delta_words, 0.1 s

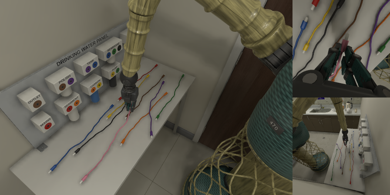R -58 771 659, 1 100 7, 97 0 -25, 13. Base. Camera 867, 3 72 69, 100 -4 0

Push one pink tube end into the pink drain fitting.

R right 22 up 16 away 57 ccw 12 close 13 B500500500
